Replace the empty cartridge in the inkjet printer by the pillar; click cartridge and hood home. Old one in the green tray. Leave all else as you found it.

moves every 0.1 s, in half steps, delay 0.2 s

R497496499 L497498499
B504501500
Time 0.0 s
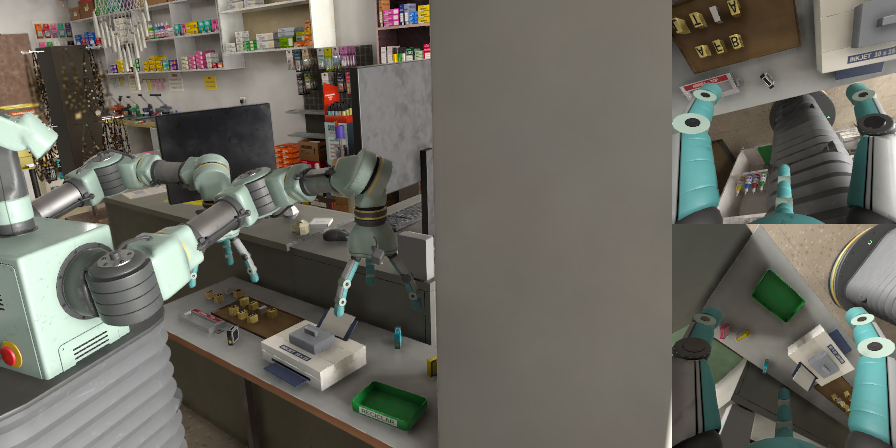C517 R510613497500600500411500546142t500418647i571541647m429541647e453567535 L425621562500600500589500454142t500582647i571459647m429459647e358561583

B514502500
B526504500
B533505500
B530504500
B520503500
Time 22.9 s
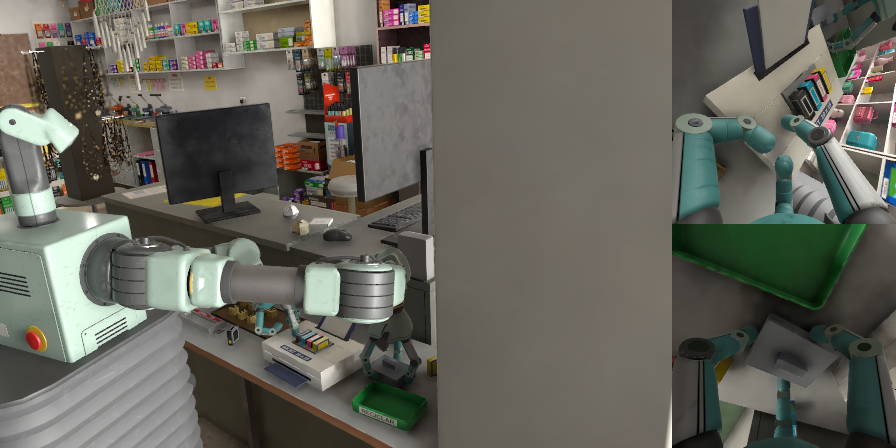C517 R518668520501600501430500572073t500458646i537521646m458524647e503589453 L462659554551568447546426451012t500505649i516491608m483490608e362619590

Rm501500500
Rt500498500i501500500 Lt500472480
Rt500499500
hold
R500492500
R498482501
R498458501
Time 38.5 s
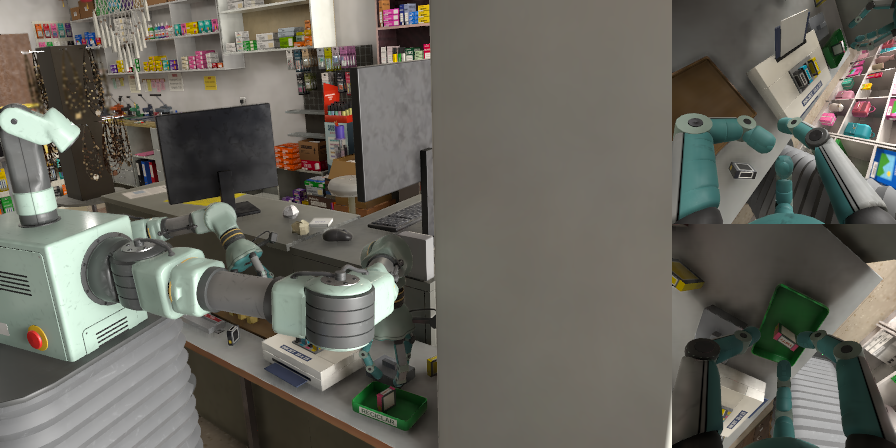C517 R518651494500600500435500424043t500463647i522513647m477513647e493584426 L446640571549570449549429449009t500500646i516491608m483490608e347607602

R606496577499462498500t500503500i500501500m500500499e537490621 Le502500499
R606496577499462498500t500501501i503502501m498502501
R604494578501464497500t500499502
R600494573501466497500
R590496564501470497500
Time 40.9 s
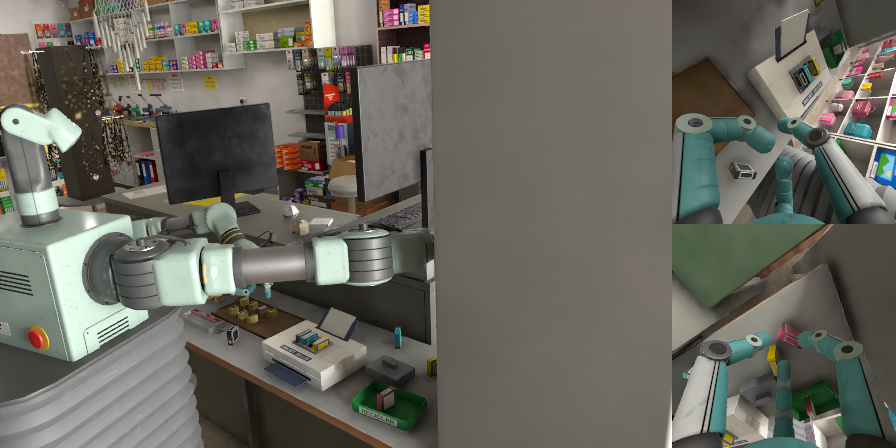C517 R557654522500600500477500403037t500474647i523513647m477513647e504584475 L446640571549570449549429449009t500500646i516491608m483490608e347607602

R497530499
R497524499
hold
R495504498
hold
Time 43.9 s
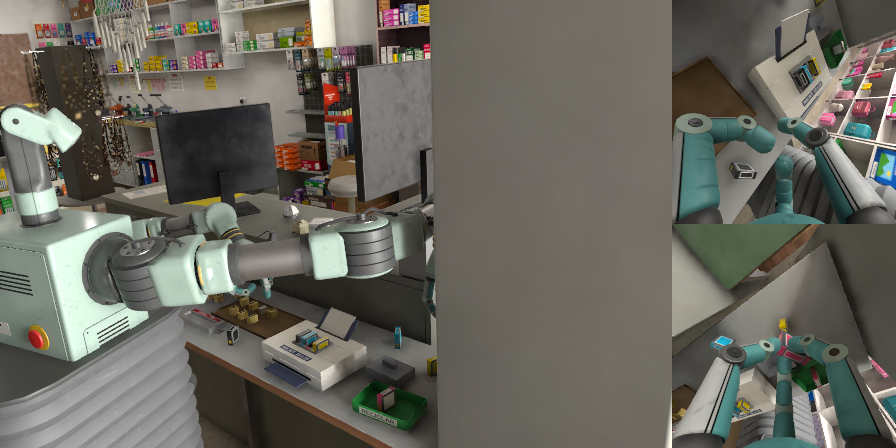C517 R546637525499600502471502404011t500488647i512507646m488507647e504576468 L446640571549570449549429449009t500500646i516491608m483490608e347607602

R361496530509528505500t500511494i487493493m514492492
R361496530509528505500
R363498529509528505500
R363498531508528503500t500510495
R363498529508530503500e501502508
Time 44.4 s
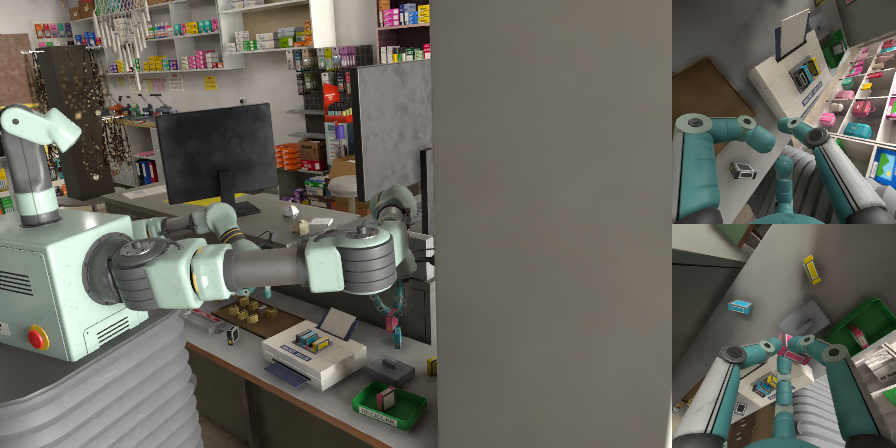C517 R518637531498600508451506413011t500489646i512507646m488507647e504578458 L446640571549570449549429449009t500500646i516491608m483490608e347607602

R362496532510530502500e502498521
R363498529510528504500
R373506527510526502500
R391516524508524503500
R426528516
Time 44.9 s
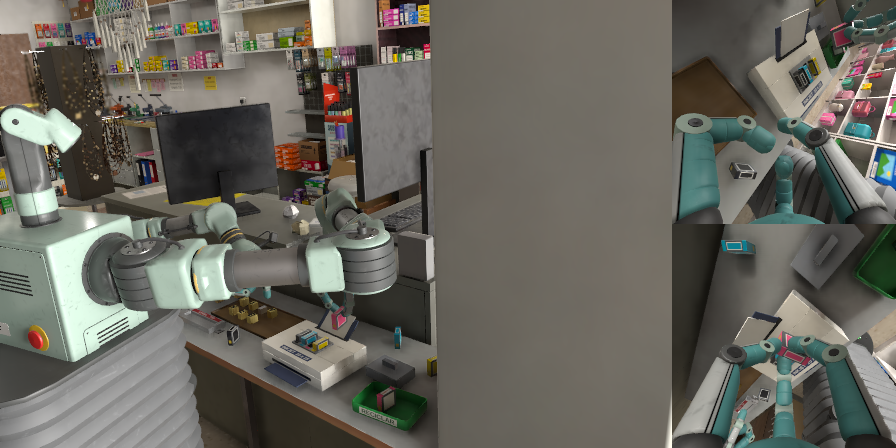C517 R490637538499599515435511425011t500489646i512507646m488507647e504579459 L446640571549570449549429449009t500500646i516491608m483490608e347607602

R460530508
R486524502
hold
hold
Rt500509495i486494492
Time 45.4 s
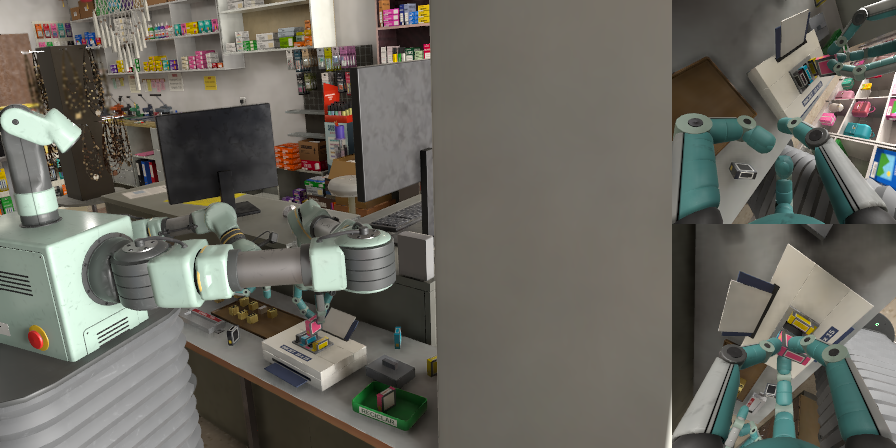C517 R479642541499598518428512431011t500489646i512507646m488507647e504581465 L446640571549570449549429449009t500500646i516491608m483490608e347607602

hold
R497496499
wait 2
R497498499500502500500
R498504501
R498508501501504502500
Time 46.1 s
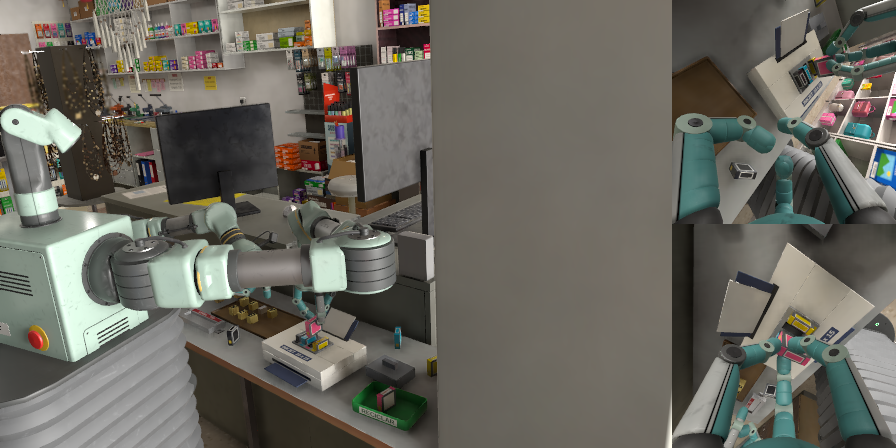C517 R479643541499598518428512431011t500489646i512507646m488507647e504582465 L446640571549570449549429449009t500500646i516491608m483490608e347607602

R498512501
R498512501501504502500
R498512501
R499510503499502503500
R496510502
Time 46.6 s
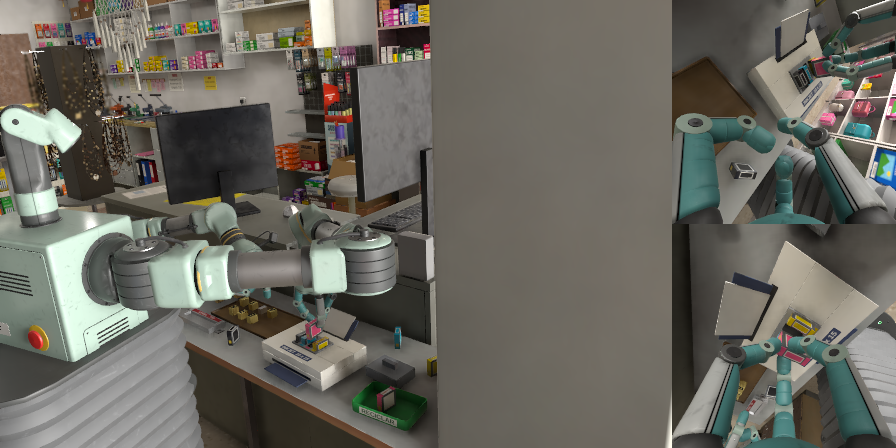C517 R479645541498598518427511433011t500489646i512507646m488507647e504583465 L446640571549570449549429449009t500500646i516491608m483490608e347607602

R496510502
R496510500
R497508499i487493493m515492491
R498506496
R498504496
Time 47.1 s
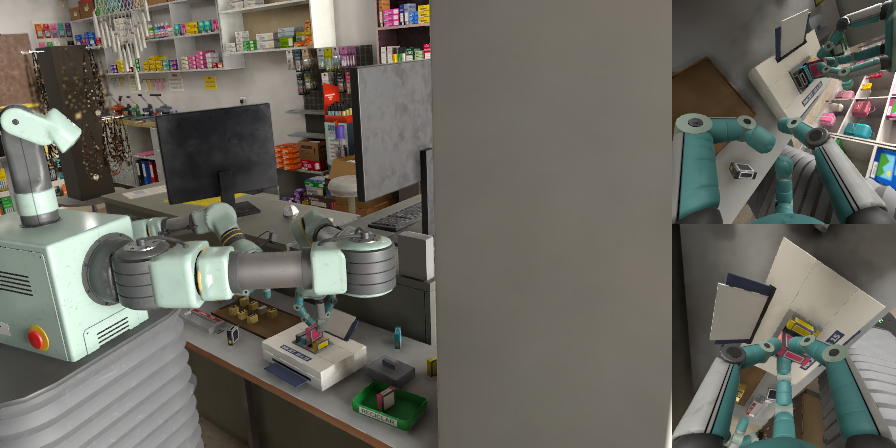C517 R479648542497598518426510433011t500489646i512507646m488507647e504584465 L446640571549570449549429449009t500500646i516491608m483490608e347607602

R498502494
R497500493
R497500493
R498502494496500500500
R498504501488502498500
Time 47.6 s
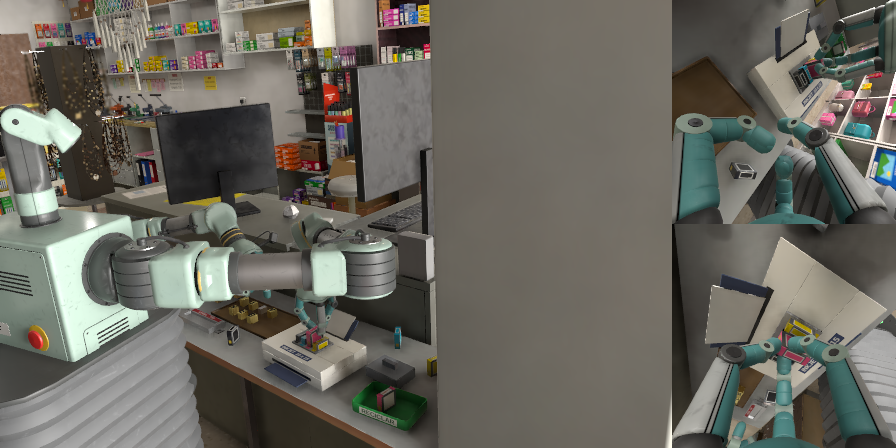C517 R479649541497598518426510433010t500488646i512507646m488507646e504584465 L446640571549570449549429449009t500500646i516491608m483490608e347607602

R496506506482500499500
R496508510480500498500
R496508512478500498500
R498506510482500499500
R497502508485500500500
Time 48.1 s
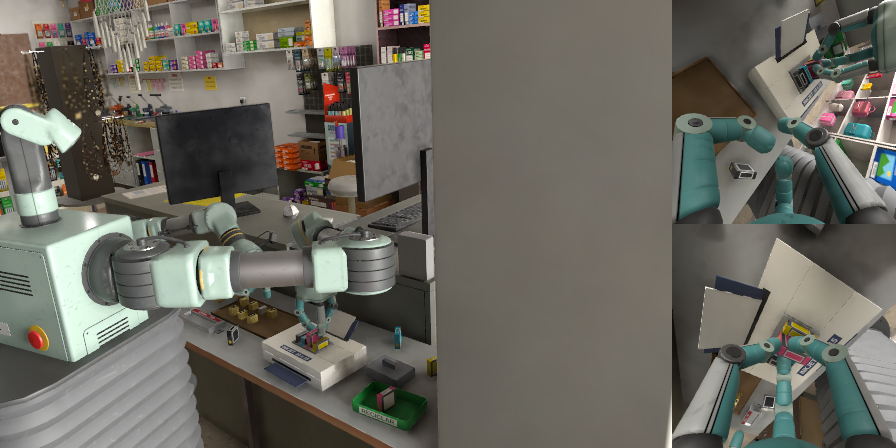C517 R479651541497599510426505433010t500488646i512507646m488507646e504584470 L446640571549570449549429449009t500500646i516491608m483490608e347607602

R498500505491500499500
hold
R496498502497500499500
hold
hold
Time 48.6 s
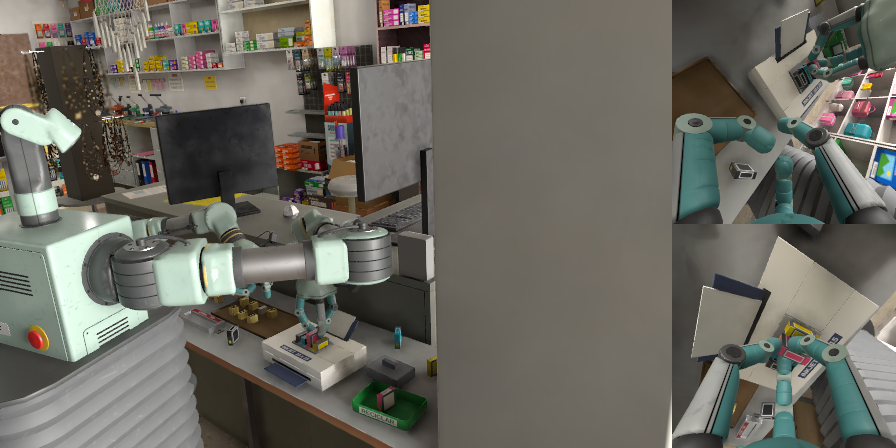C517 R479652543498600500426498433010t500488646i512507646m488507646e504584477 L446640571549570449549429449009t500500646i516491608m483490608e347607602

R497498499
Rt500505498i492497496m508496496
Rt500501500i499500500m501500500
Rt500499500i501501500m499501500
Rt500497500i502501500m498501500
Rt500496499i503502499m497502499
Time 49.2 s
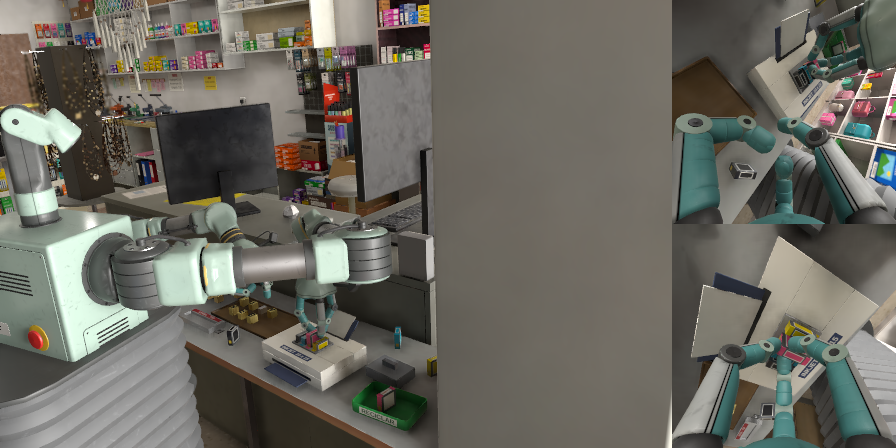C517 R479652543498600499426498433012t500488646i512507646m487507647e504583478 L446640571549570449549429449009t500500646i516491608m483490608e347607602

Rt500493500i505503500m495503500
Ri505503500
Ri503502500m498501500
Rt500498500i501501500
hold
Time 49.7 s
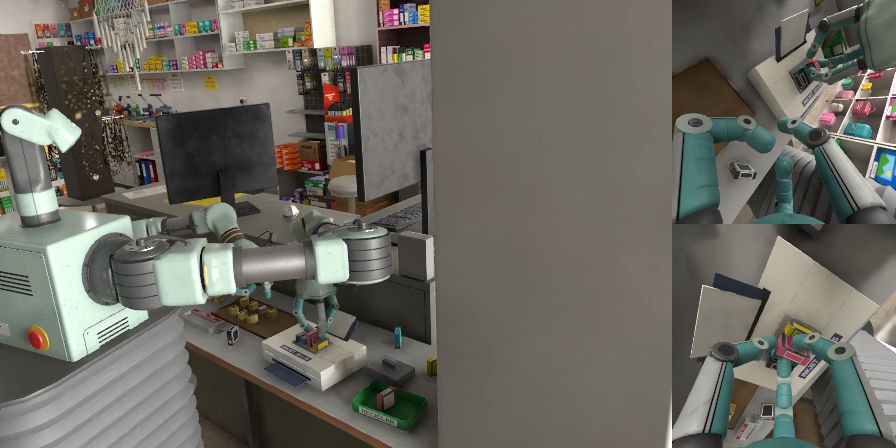C517 R478652543498600499426498433024t500481646i517510646m482510647e504584478 L446640571549570449549429449009t500500646i516491608m483490608e347607602

R497494499
R497490499
R497486499
R497484499
R497484499
R497482499
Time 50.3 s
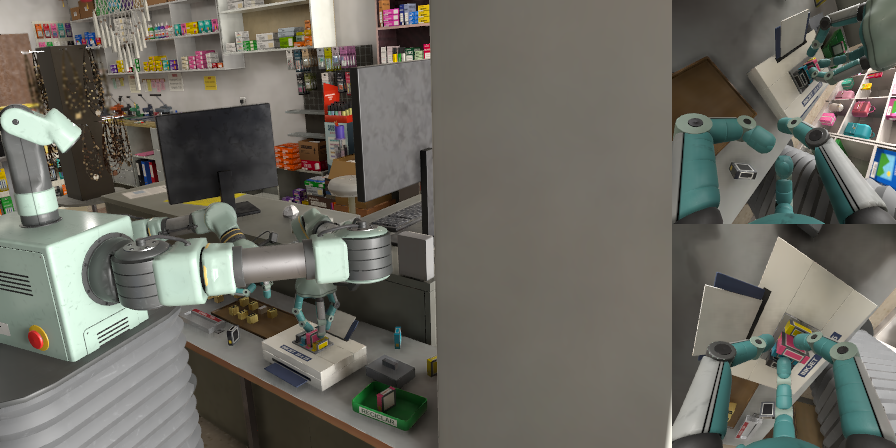C517 R478651543498600499426498433026t500479646i518511646m482510646e504583478 L446640571549570449549429449009t500500646i516491608m483490608e347607602

R497482499
R497482499
R497486497t500504500i497498500m504498500
R494490496
R492494492501498497500t500504500i497498500m504498500
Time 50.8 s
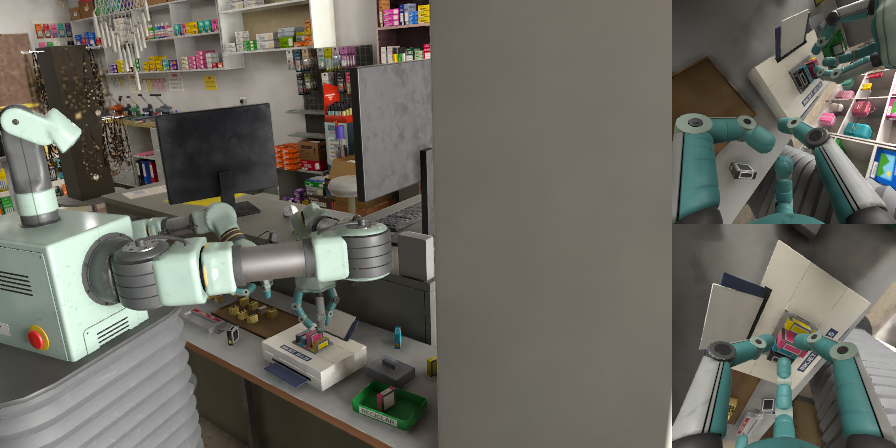C517 R478648543498600499426498433026t500479646i518511646m482510646e504582477 L446640571549570449549429449009t500500646i516491608m483490608e347607602

R490496491t500504500i496498500m504498500
R489496489501496497500t500504500m504498500
R489498489t500504500i496498500m504498500
R489500489501496497500t500504500i496498500m504497500
R492504492t500504500i496498500m504497500
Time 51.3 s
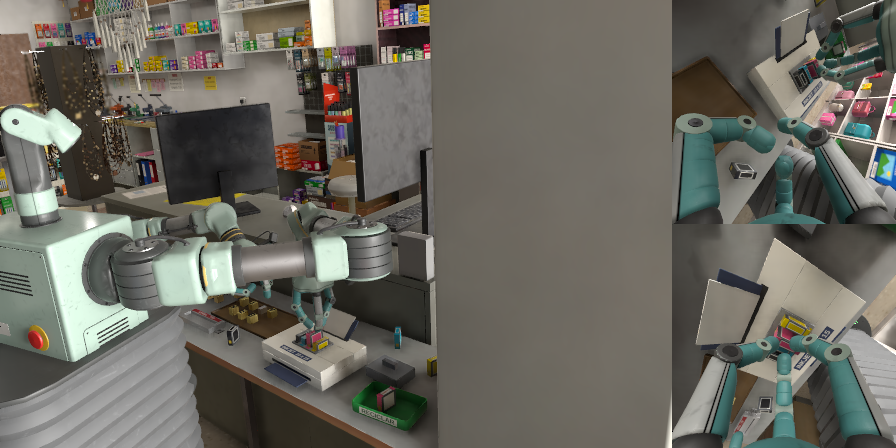C517 R477647541499600500427499432013t500486646i513508646m488507646e504581477 L446640571549570449549429449009t500500646i516491608m483490608e347607602

R493508494t500504500i496498500m504497500
R497510497t500504500i496498500m504497500
R497512497t500504500i496498500m505498500
R497514499t500505500i501500500
R497516499t500505497i492495495m507496495
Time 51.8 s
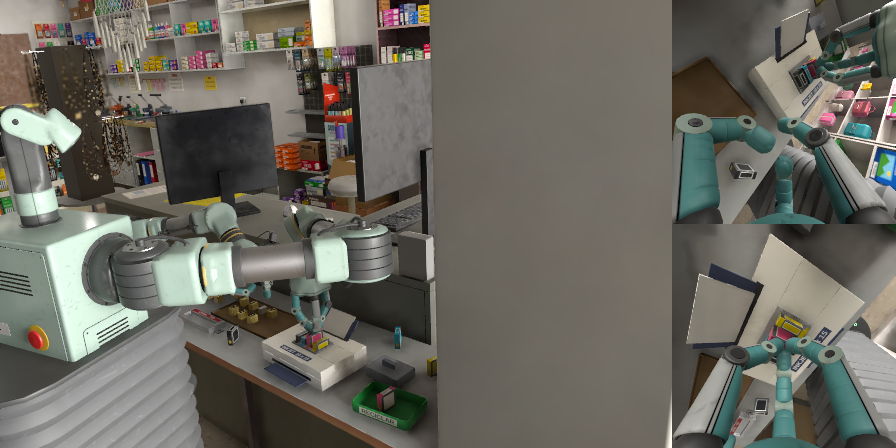C517 R476649540500600500428500431002t500491647i509505647m493504647e504582476 L446640571549570449549429449009t500500646i516491608m483490608e347607602

R499518498t500507497i490494495m509494495
R497516499t500507496i490494495m510493494e500502506
R499518498t500508496i490494495m510493494
R499522498t500509495i489494493m511493493
R499526498i488493493m512492492
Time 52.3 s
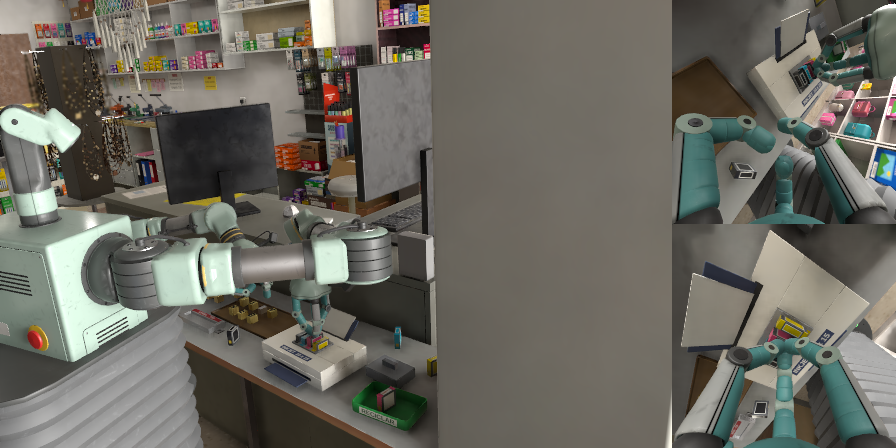C517 R476651540500600501428501431000t500493647i507504646m495504646e504583476 L446640571549570449549429449009t500500646i516491608m483490608e347607602

R499528498t500510495i487493492m513491492
R499526498t500511494i486492491m514491491
R498526496t500511494i485492491m515490490
R498530496t500512493i484491490m516489489
Rt500513493i483491489m517489489
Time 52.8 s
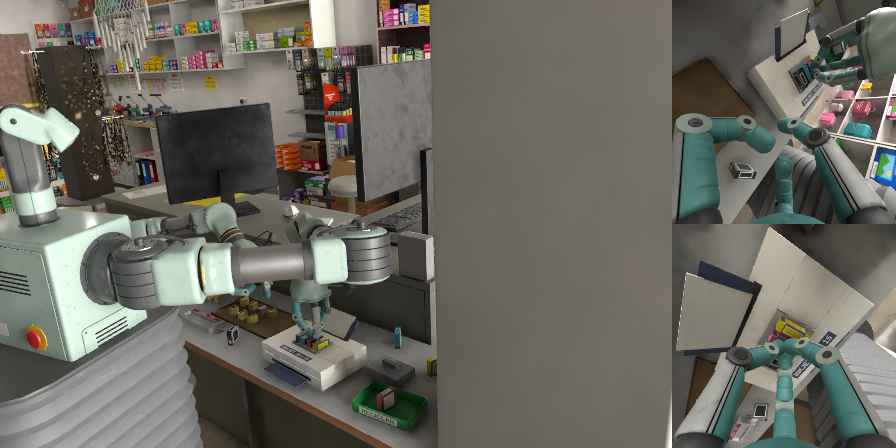C517 R476652540500600501428501431000t500494646i507504646m495504646e504583476 L446640571549570449549429449009t500500646i516491608m483490608e347607602

Rt500514492i482490488m518488487
Ri481490488m519488487
Rt500515492i480489487m520487486
Rt500516491i479489486m520487485
Rt500517490i478488485m521486484
R500520494i478488484m522486483
R501504493t500518489i477487483m523485482
R505478491496502502500t500509494i485492489m515490489
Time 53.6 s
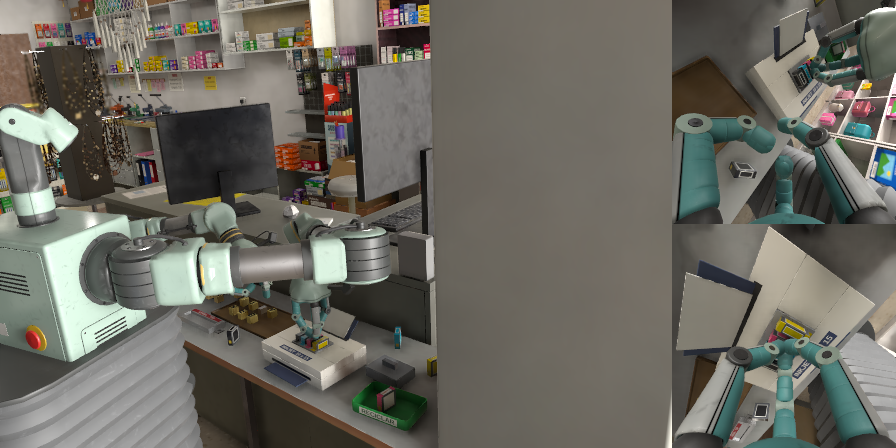C517 R476652541501600502428502431000t500494646i506503646m496504646e504583477 L445640571549570449549429449009t500500646i516491608m483490608e347607602

R511446489498506501500t500484501i509506500m490505500
R522434484500522500500t500466502i533520502m467518502
R535446479500544500500t500462501i535521502m462522501
R548472474500562500500t500468500i531518501m467519501
R559488471500570500500
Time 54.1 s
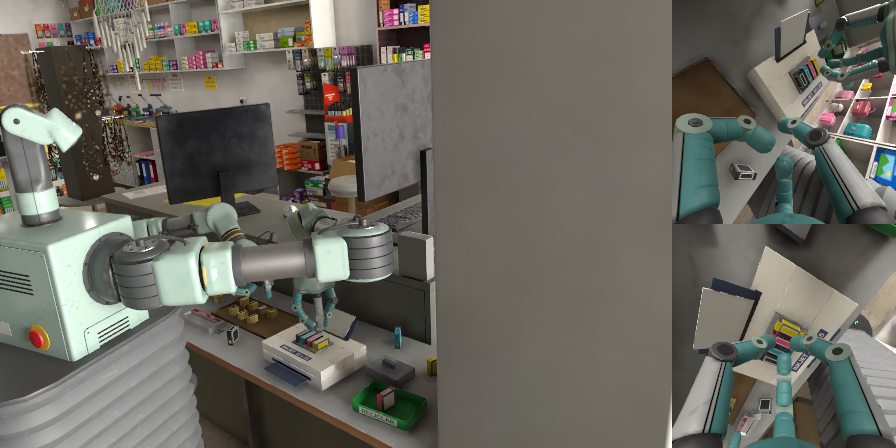C517 R479646539500600501423500436036t500472648i522513647m480512647e504581474 L446640571549570449549429449009t500500646i516491608m483490608e347607602

R565496469500572500500
R566498466499572498500
R564498467499572498500t500499500
R564496467499572498500
R564496467500572500500
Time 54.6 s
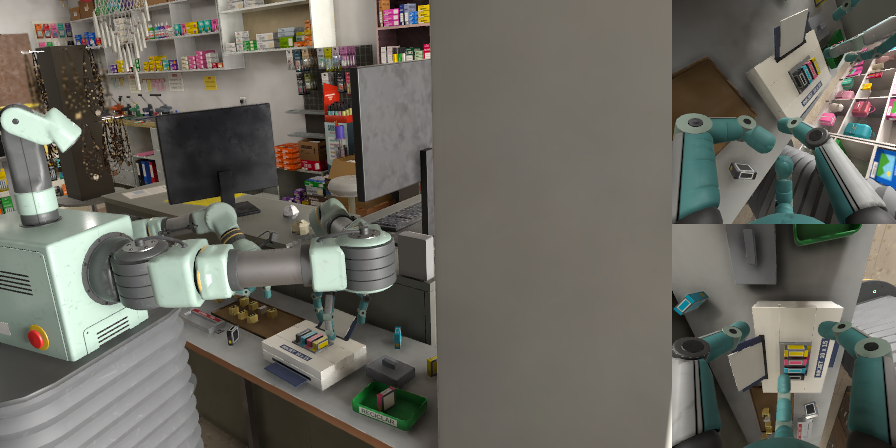C517 R491644533500600500402500480088t500448647i545526647m455526647e504581464 L446640571549570449549429449009t500500646i516491608m483490608e347607602

R564496467500572500500
R564498467500572500500
R564498467500572500500
R563500469499572498500
R559504469499572498500
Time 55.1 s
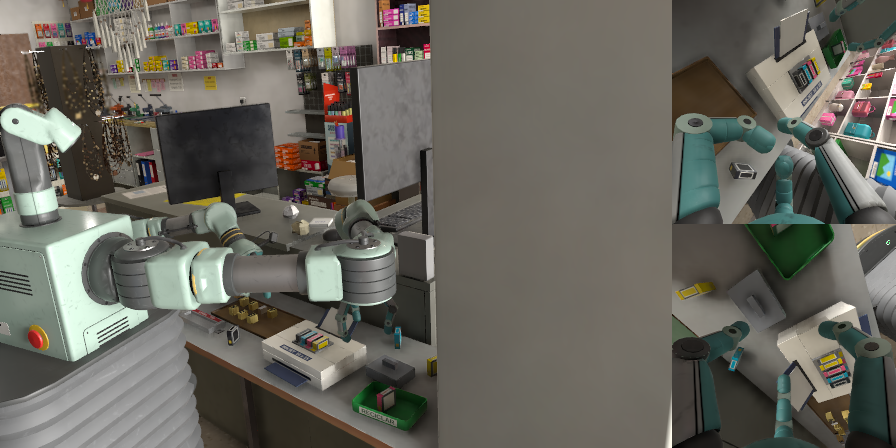C517 R505644526500600500405500532088t500448647i545526647m455526647e503582456 L446640571549570449549429449009t500500646i516491608m483490608e347607602

R550522475499562498500
R541546479500546500500
R526556485500526500500e501510502
R513554490500512500500
R503534497
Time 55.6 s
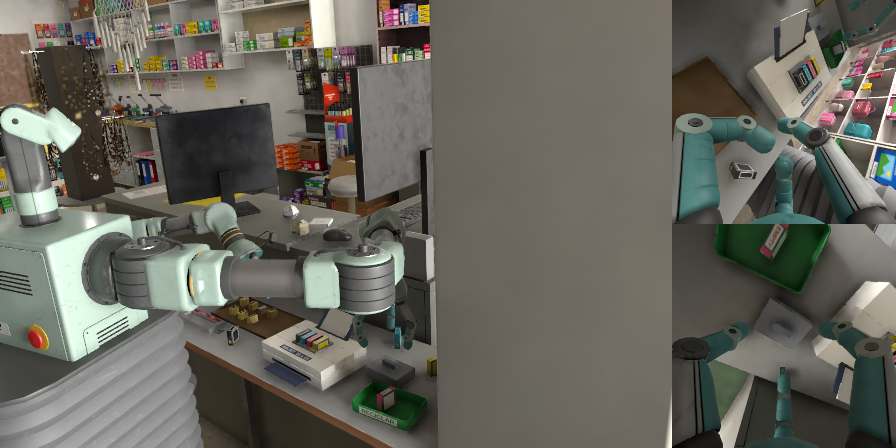C517 R517649521500600500428500570088t500448647i545526647m455526647e503584452 L446640571549570449549429449009t500500646i516491608m483490608e347607602

hold
R497504499
hold
R497498499
hold
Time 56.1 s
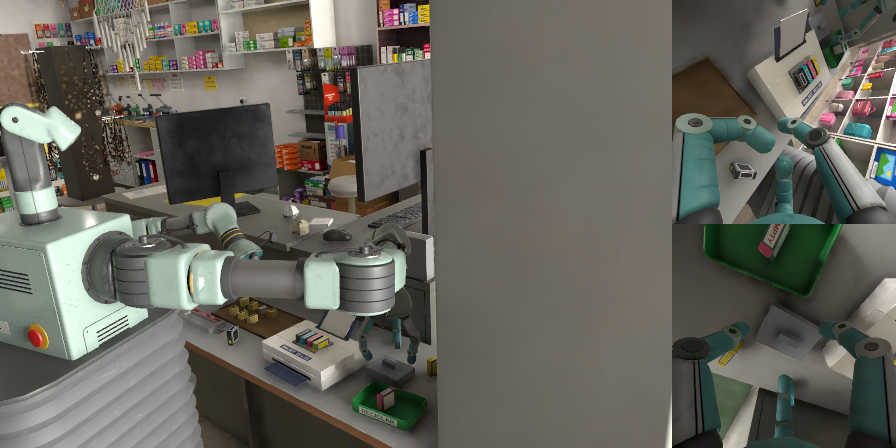C517 R518655520500600500431500572088t500448647i545526647m455526647e503585452 L446640571549570449549429449009t500500646i516491608m483490608e347607602

hold
hold
hold
R498496501
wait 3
R497506499
R498516501
R498532501
R498540501
R497544499
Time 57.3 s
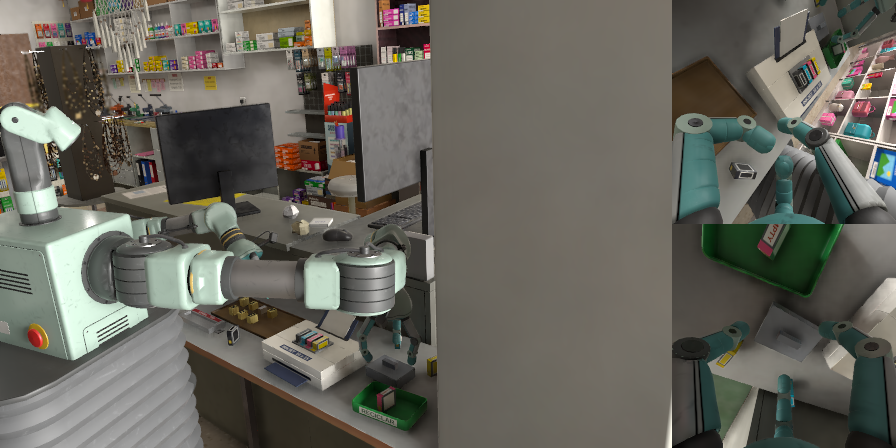C517 R518656520500600500431500572088t500448647i545526647m455526647e503585452 L446640571549570449549429449009t500500646i516491608m483490608e347607602

R498540501
R497534499
R497526499
R497516499
hold
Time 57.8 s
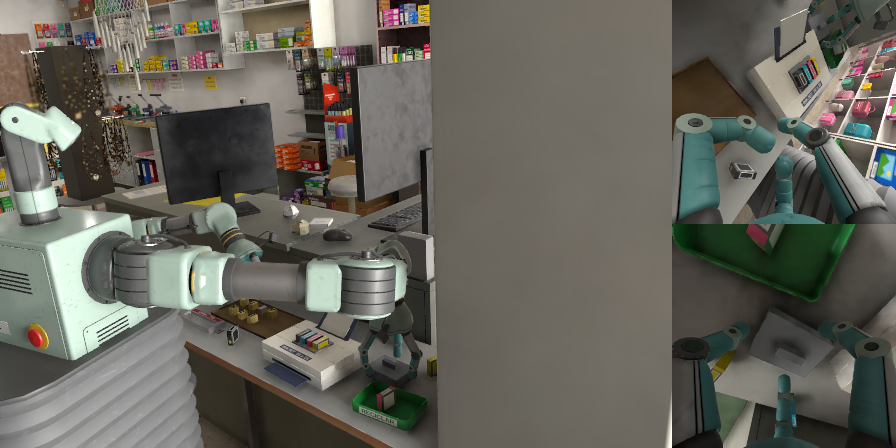C517 R518665520500600500431500572088t500448647i545526647m455526647e503588454 L446640571549570449549429449009t500500646i516491608m483490608e347607602

hold
Rt500504500i496498500m503498500
Rt500512500i490494500m510494500
Rt500512500i490494500
Rt500512500i490494500m510494500
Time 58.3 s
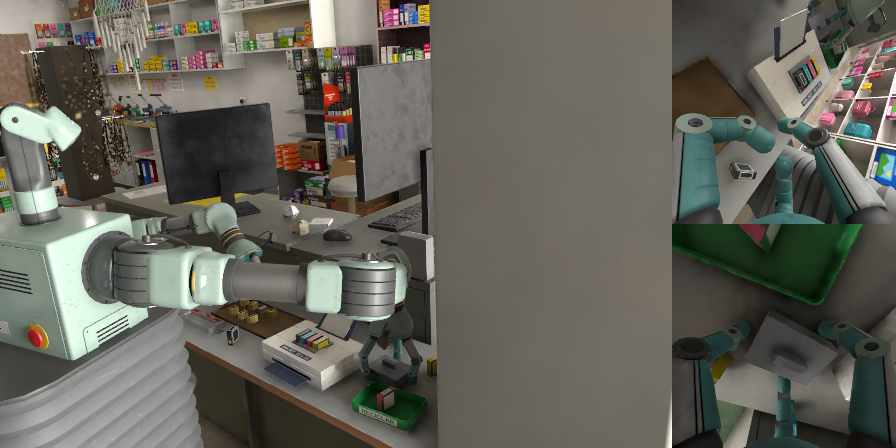C517 R518668520500600500431500572087t500449647i544526647m455526647e503589454 L446640571549570449549429449009t500500646i516491608m483490608e347607602

Rt500503500i499500500m501499500
Rt500512497i485491496m516491496
Rt500523492i470483488m530482488
Rt500531487i461477480m540477480
Rt500530488i462478481m539478481
hold
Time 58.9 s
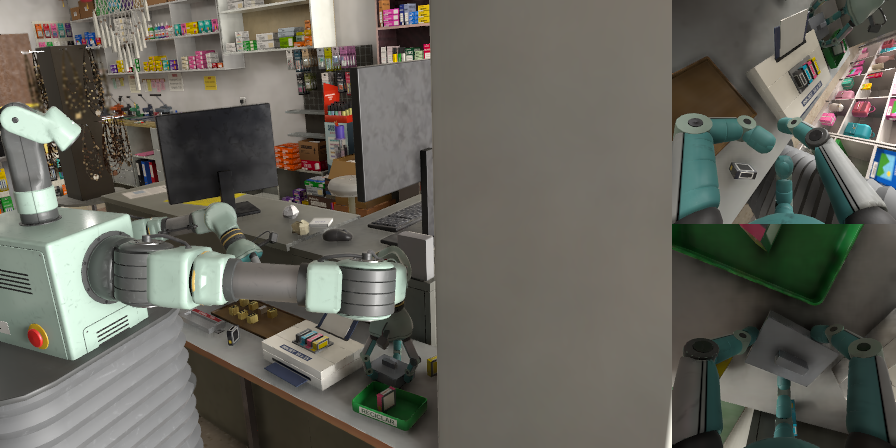C517 R518667520500600500431500572067t500461646i536521646m463521646e503589454 L446640571549570449549429449009t500500646i516491608m483490608e347607602

Rt500528490
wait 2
R497482499
R497466499
R497432499
R496404500
R487380505i461479482
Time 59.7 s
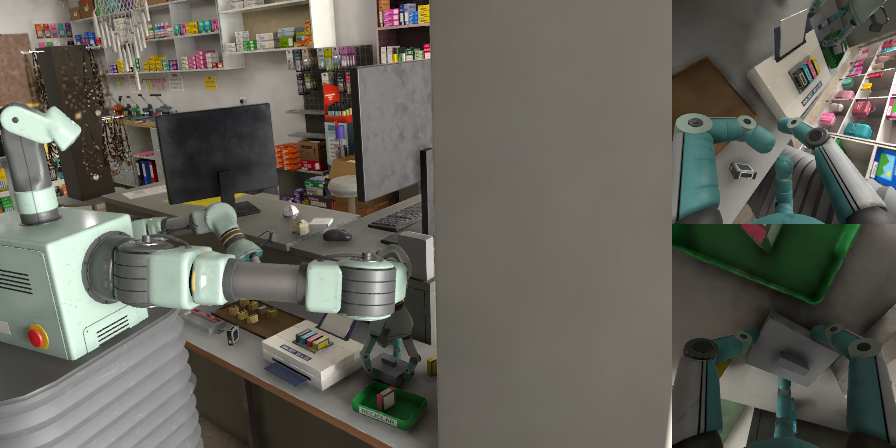C517 R518666520500600500431500572066t500462646i536521646m464522646e503588454 L446640571549570449549429449009t500500646i516491608m483490608e347607602

R472376512
R439404525
R407442541e506482536 Le504500500
R381474552
R370490558
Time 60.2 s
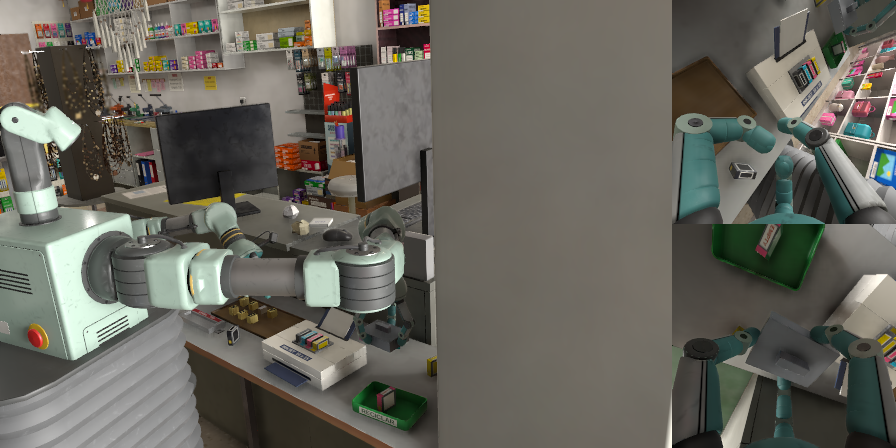C517 R515645522500600500431500572066t500462646i536521646m463521646e503583452 L446640571549570449549429449009t500500646i516491608m483490608e347607602

R368496557
R370500557500500500500
R381512552m539479482
R399524544
R434534528
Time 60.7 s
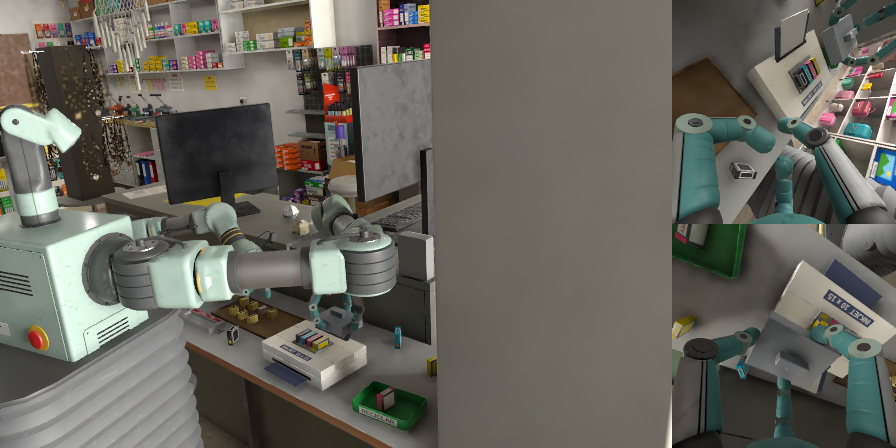C517 R489642534500600500431500572066t500462646i536521646m463521646e504582465 L446640571549570449549429449009t500500646i516491608m483490608e347607602

R466536512
R488526503
hold
hold
hold
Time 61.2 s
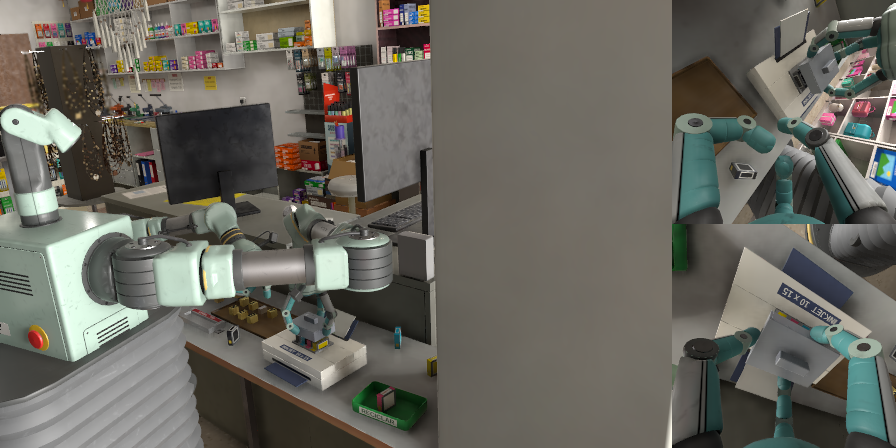C517 R476648540500600500431500572066t500462646i536521646m463522646e504586476 L446640571549570449549429449009t500500646i516491608m483490608e347607602

Rt500527490i461480482m539480482
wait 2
R497498499
R498502501
R496508502498502501500
R497510503
R496512502498502501500
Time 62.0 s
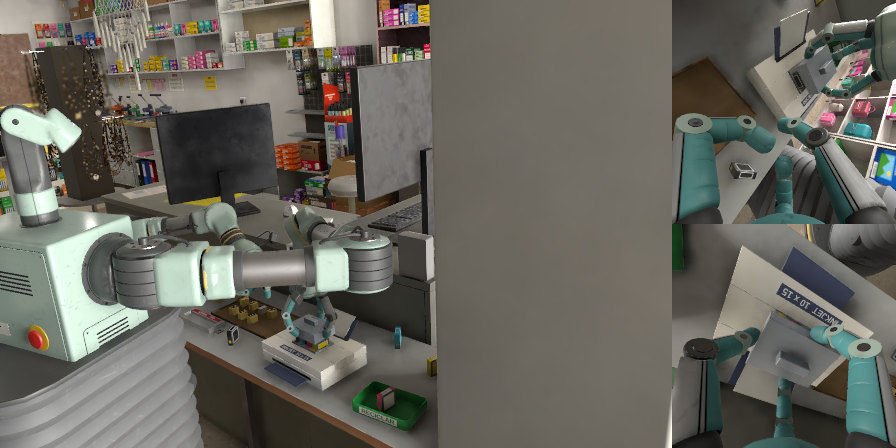C517 R476649540500600500431500572066t500462646i536521646m463522646e504587476 L446640571549570449549429449009t500500646i516491608m483490608e347607602

R496512502
R496512500
R497512499m540480481
R497512499
R497512499
